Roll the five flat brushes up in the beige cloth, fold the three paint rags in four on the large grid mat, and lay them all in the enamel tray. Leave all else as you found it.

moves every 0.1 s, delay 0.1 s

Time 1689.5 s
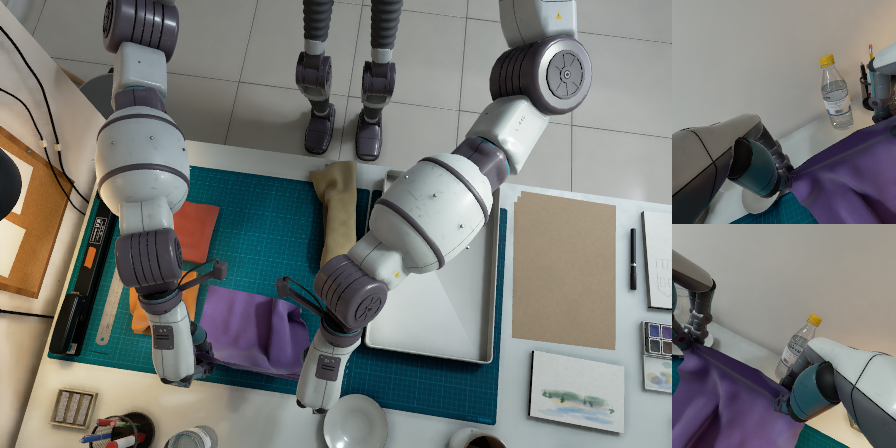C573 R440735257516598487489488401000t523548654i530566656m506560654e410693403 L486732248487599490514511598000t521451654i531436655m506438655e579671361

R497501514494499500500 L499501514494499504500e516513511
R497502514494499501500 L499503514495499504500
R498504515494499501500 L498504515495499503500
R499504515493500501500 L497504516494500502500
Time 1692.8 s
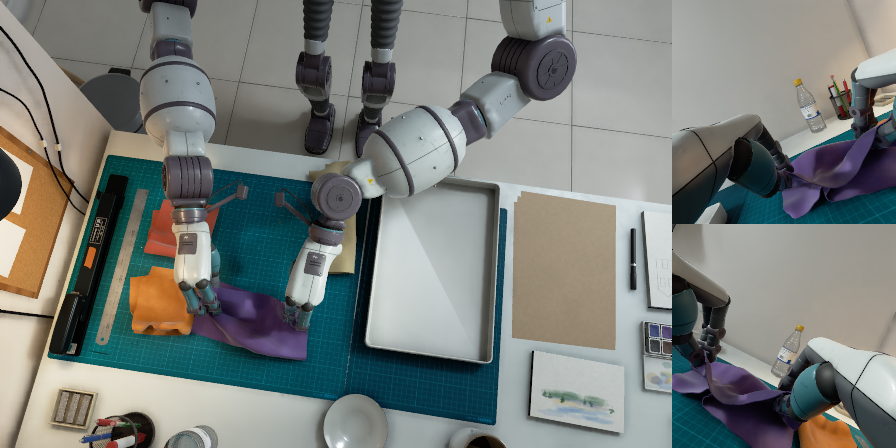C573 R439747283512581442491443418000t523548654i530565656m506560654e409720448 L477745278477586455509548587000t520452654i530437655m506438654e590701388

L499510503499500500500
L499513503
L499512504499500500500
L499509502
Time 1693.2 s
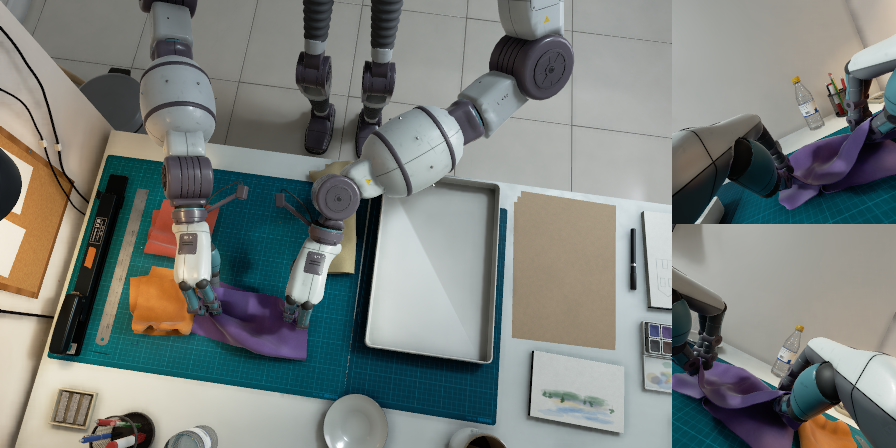C573 R439747283512581442491443418000t523548654i530565656m506560654e409719448 L477748279477586454509549587000t520452654i530437655m506438654e590702389

R500500500 L500507501499500500500
L500505500
R500501500 L501505501
R500501500 L500505500
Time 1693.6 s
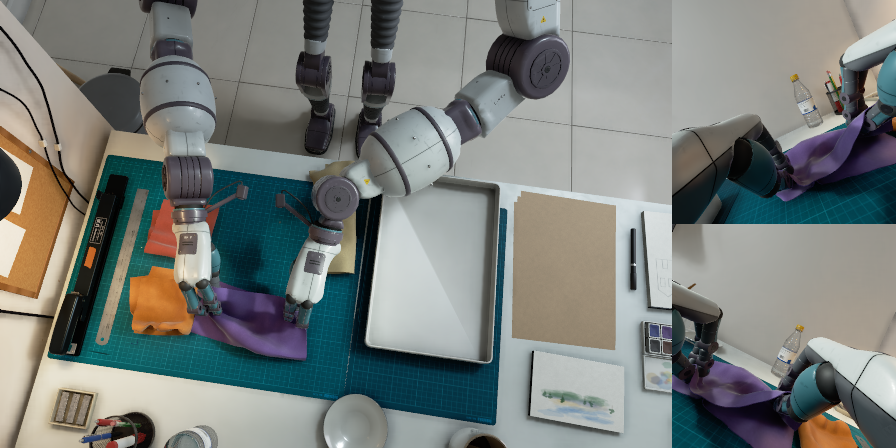C573 R439747284512581442491443418000t523548654i530565656m506560654e409719448 L476752280477585453509550586000t520452654i530437655m506438654e589704391

L500505500
R500501500 L502503500
R500501500 L504502501
R501501500 L506502500
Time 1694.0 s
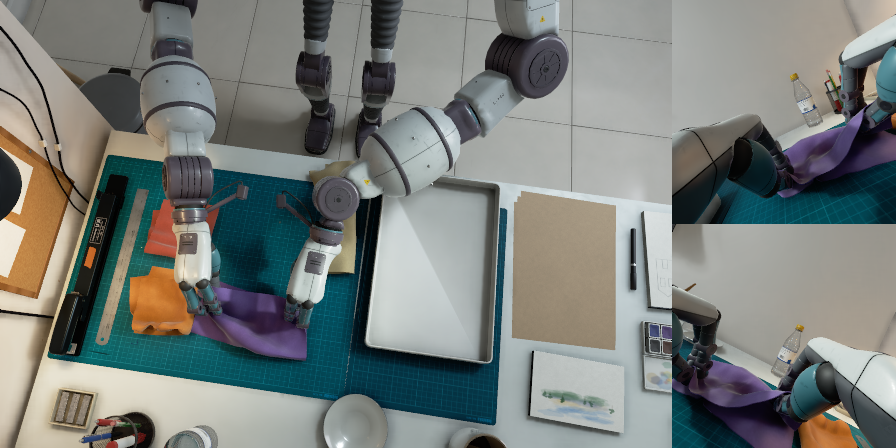C573 R439747284512581442491443418000t523548654i530565656m506560654e409719448 L477753280477585453509550586000t520452654i530437655m506438654e589704391

R501501500 L507502500
R501501500499500500500 L507502500
L507502500e507497498
R501501500 L507502500e507497498
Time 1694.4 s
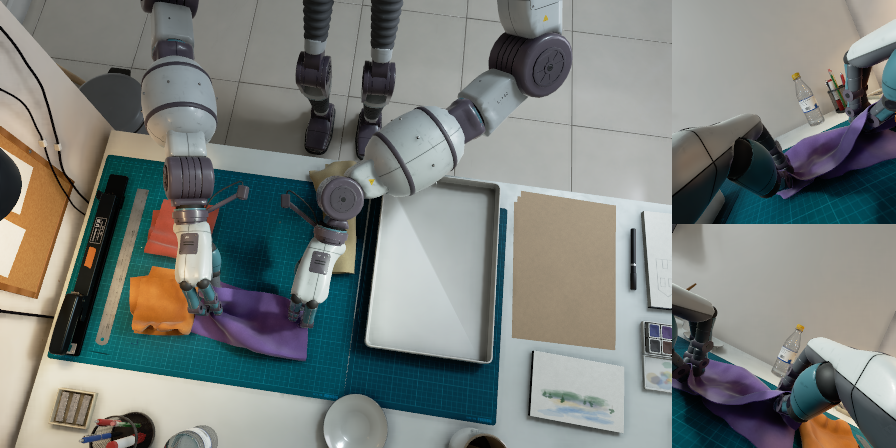C573 R439748284512580442492442419000t523548654i530565656m506560654e410720448 L479753280477585453509550586000t520451654i530437655m506438654e590704392

R501500500 L507502499e506498500
L506502500
R501501501 L507502500
L507502500
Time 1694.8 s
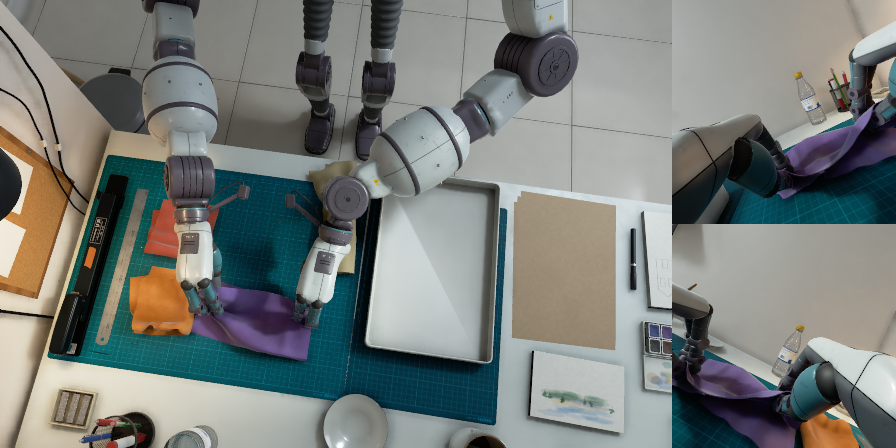C573 R439748284512580441492442419000t523548654i530565656m506560654e410720449 L481753280477585453509550586000t520452654i530437655m506438654e593703391

R501501500 L507502500
R501500500 L507502500
R501501500 L506502500
R501501500499500500500 L506502500
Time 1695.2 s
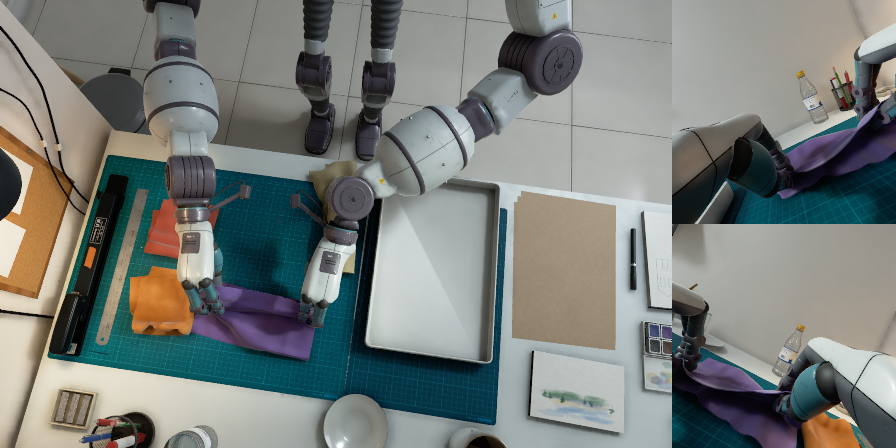C573 R440748284512580441491442419000t523548654i530565656m506560654e411720449 L484753280477585453509550586000t521451654i530437655m506438654e595703392

R501501500 L506502500
L507502500
R501501500 L507502500
L507502499
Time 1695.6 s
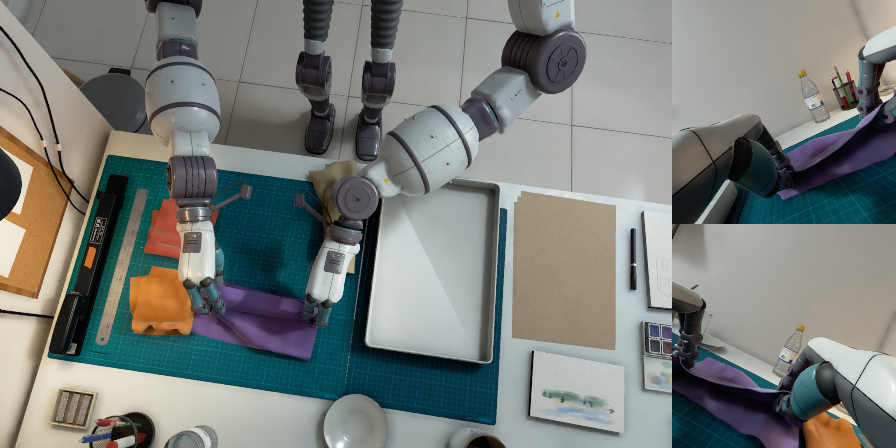C573 R440749284512580441491441419000t523548654i530565656m506560654e412721449 L486753280477585453509550586000t521451654i530437655m506438654e596703393

L507502499
L506502499500500499500
hold
R499500500
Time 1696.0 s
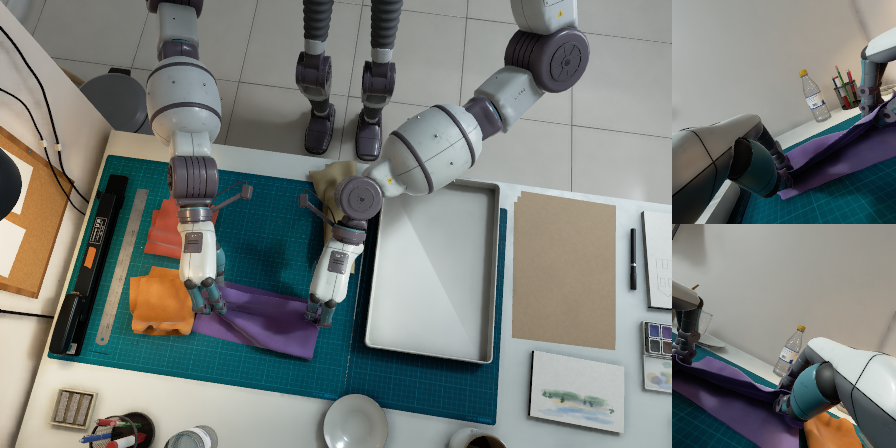C573 R441749284512580441491441419000t523548654i530565656m506560654e412721449 L487753280477585453510550586000t521451654i530437655m506438654e598703393

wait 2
R499500502499501501500 L502500500499501500500
R498501503499502501500 L502498500498502500500
R498502504499502500500 L501496501498502500500
R498500503499503500500 L500495501497502500500
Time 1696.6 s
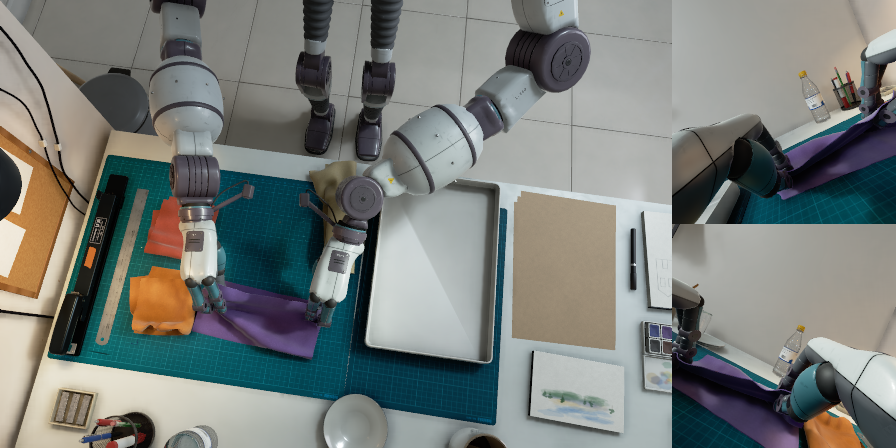C573 R440750285511579440491441420000t523548654i530565656m506560654e414722451 L487753280476585452511551585000t520452654i530437655m506438654e599703393

R497503504499503501500 L499497502497502499500
R497504505498504501500 L498500502497502499500
R497503505498504502500 L497500502497501499500
R498505507499505502500 L498501503496501499500
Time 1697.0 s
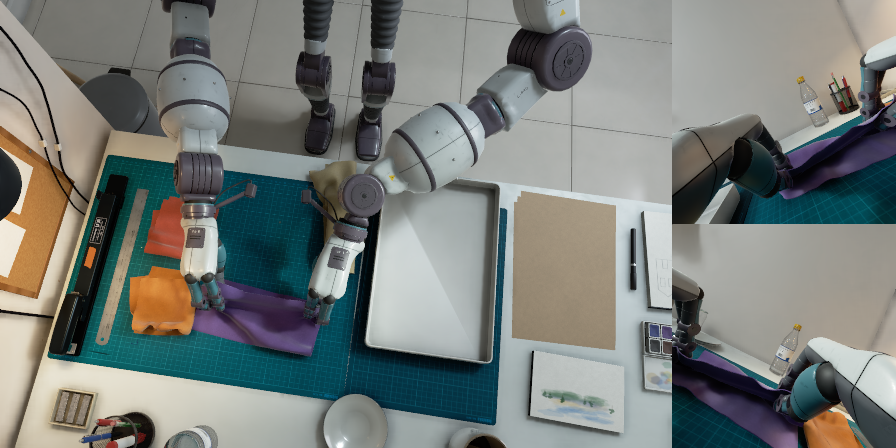C573 R439750286508578438488439422000t523548654i530565656m506560654e420725453 L486751281475583450513554583000t520452654i530437655m506438654e599703394

R497505506499505502500 L497501504496502499500e500502503
R497505506498504502500 L498502503497502499500e501501502
R498503503499503501500 L499500501
L500501501499500500500
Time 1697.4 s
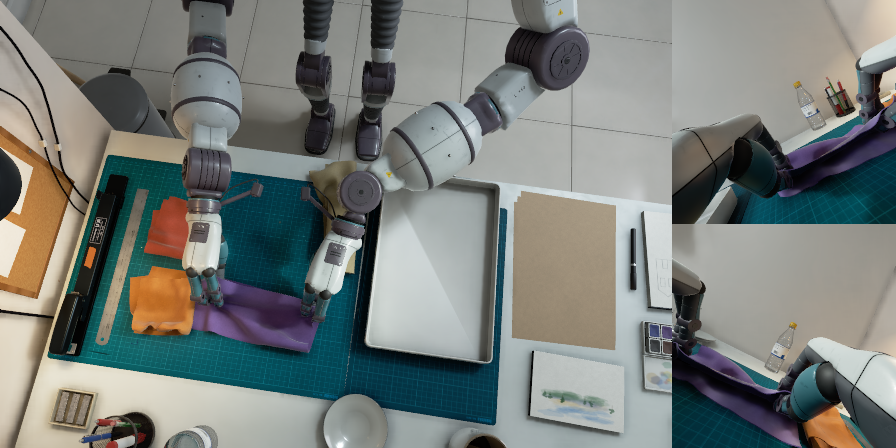C573 R438752288503577437485438423000t523548654i530565656m506560654e429728457 L485751282475581447516558580000t520452654i530437655m506438654e599704396

hold
hold
hold
hold
hold
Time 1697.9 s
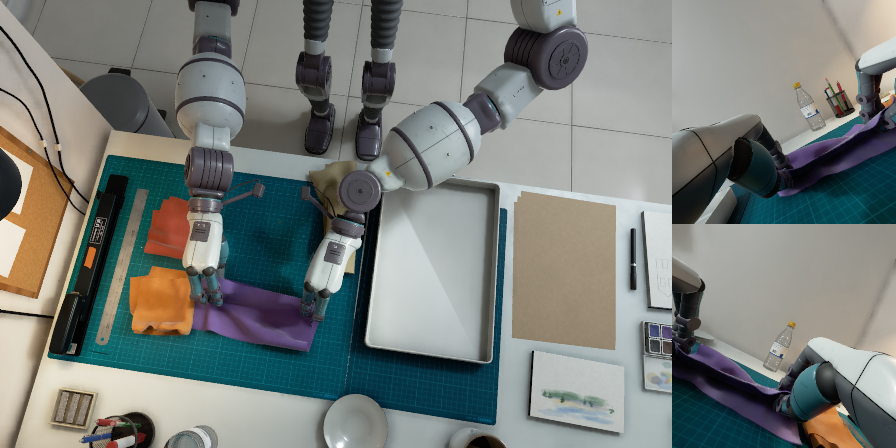C573 R438752289501577436484437424000t523548654i530565656m506560654e431729457 L485752282475580446516559579000t520452654i530437655m506438654e599705396

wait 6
R500500499 L501500497
R501500498 L502500496
R501500498 L502499495
R501500497 L502500496
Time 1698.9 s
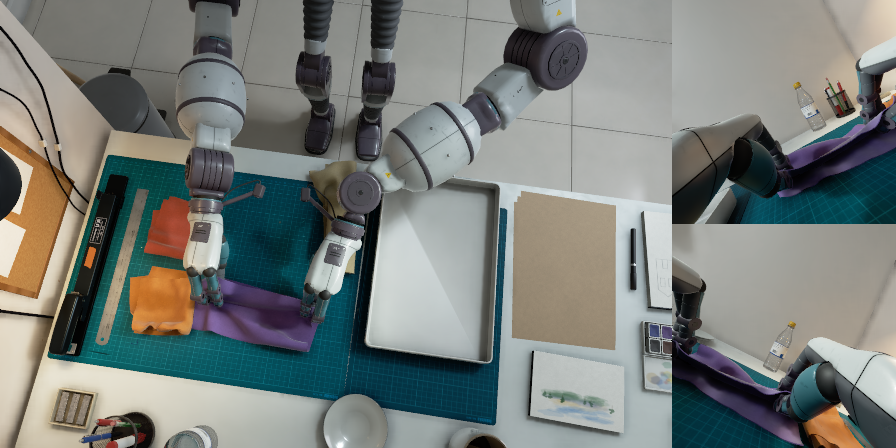C573 R438752289501577436484437424000t523548654i530565656m506560654e431729457 L485752282475580446516559579000t520452654i530437655m506438654e598705396

R501500497 L501500496
R501500497 L502501496
R501500497 L502500495
R501500497 L502500496
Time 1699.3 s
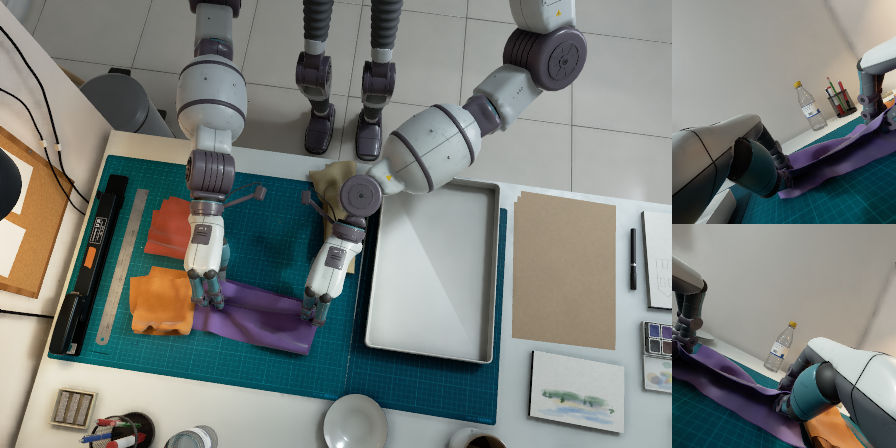C573 R439753287501577436484437424000t523548654i530565656m506560654e432729456 L485752280475580446516559579000t520452654i530437655m506438654e598704395

L501500497
hold
hold
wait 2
R500499499 L501500499
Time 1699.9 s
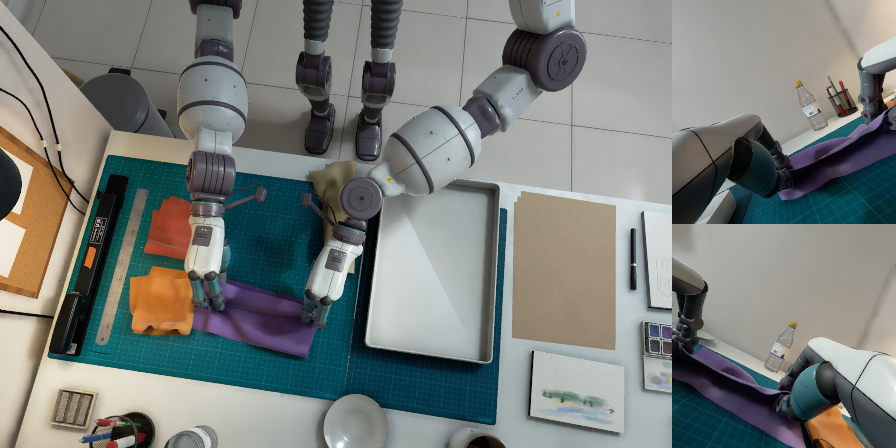C573 R439753287501577436484437424000t523548654i530565656m506560654e432729455 L485752279475580446516559579000t520452654i530437655m506438654e598704395

Rt499514496i500489497m500498499 L500499498t502485495i499510496m500504498
R500498498t499506498i500497498m500504500 L500498497501500500500t501493497i499502498m500498499
R500499498501500500500t498504499i500499499 L500498497t501496499i499499499m500498500
R500498498t498501498i500505499m500508500 L501498497t501501499i500493500m501494500
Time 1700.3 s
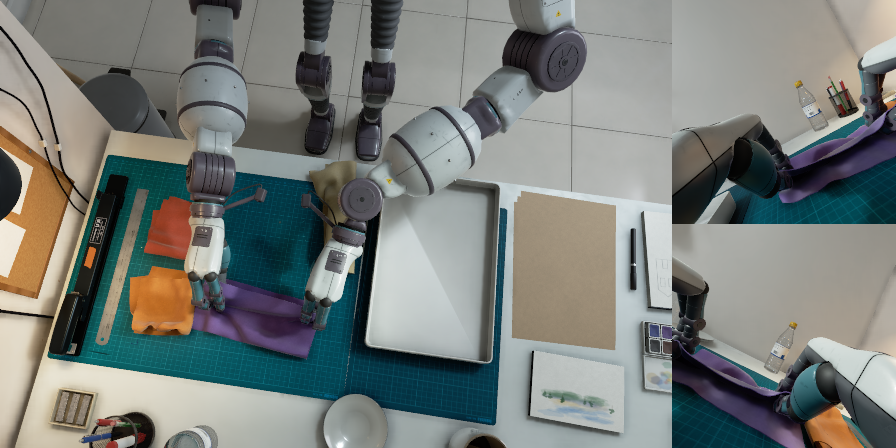C573 R439752286501577436484437424000t523547654i530564655m506561654e432729455 L485751278475580446516559579000t520451654i530437655m505438654e597704394

R499499498t498505498i500504499m499503500 L500499498501500499500t502500500i500497499
R500498498t499502498i500509499m499504500 L500498498t502504500i500495499m500493500
R500498499501500500500t499497499i500509498m500505500 L500498498501500500500t501507500i500494500m500493500
R501499503504500499500t500491500i500509499m500509500 L500499501503500500500t500510500i500491500m500491500
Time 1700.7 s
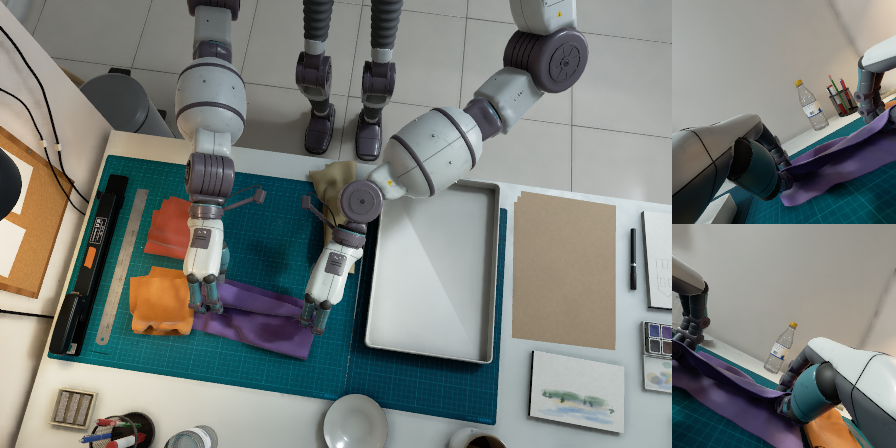C573 R439751285501578437484438423000t521549653i530569654m506567654e432728454 L485751277475581447516558580001t522452653i530431654m506431654e597703393

R501499508506500499500t500490501i500505500m500508500 L501499506505500499500t499507500m500494500
R502498510507500499500 L501498509507500498500i500497500e508489491
R502499512507500499500i500500501 L501500510508500498500e508488490
R502498512507499498500 L501498508507500499500e507489491
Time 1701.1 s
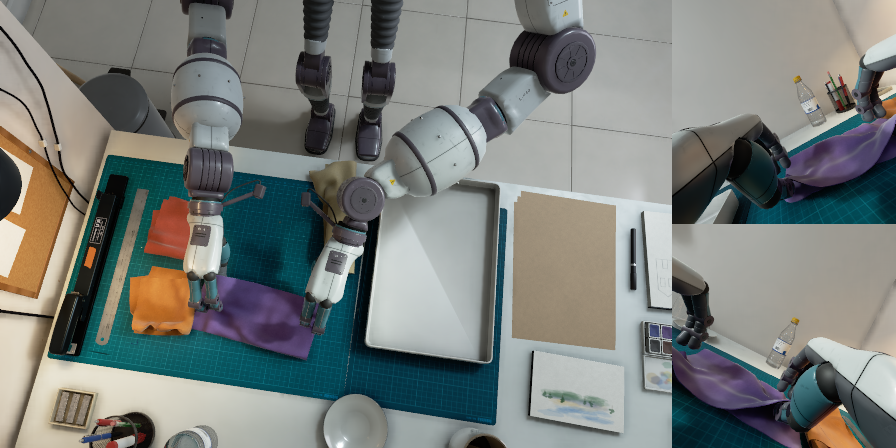C573 R439751288502582443483444419017t521540653i530578654m506576654e428728454 L486751280476585452517552584018t521461653i530423654m506423654e599700391

R501498512507499498500 L502498507507500499500
R501496512507500498500e484495501 L502497507506500499500
R502496511508500499500i500501500m500501500e486495500 L501495506506500499500t500501500i500499500m500499500
R502491506508498499500e483493494 L501492504506502498500
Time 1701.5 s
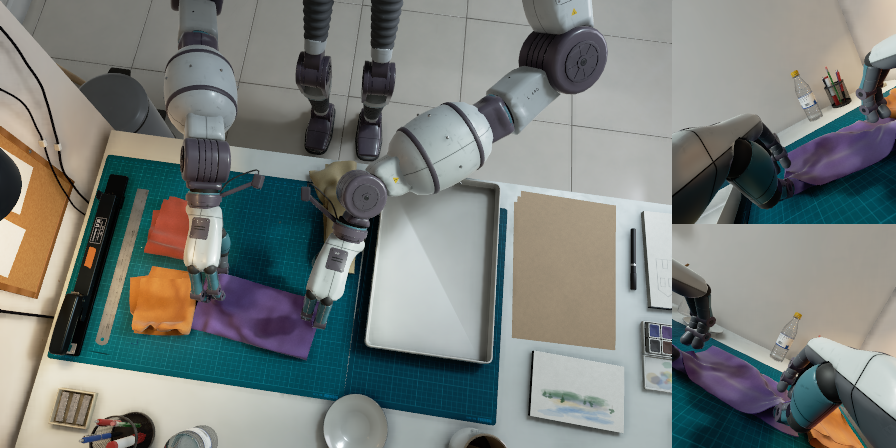C573 R440750294504587452482453414018t521539653i530577654m506577654e422726456 L487750284478589461518543588018t521461653i530423654m506423654e602696388

R502486500507497500500t500499500m500502500e481491488 L502488500506503497500m500499500
R501482496506496500500i500501500 L501484498505504497500t500501500
R502483497507496500500t500498500i500501500 L500483498506504498500t500502500i500499500m500499500
R501482497507496500500i500501500m500501500 L500484498506504498500
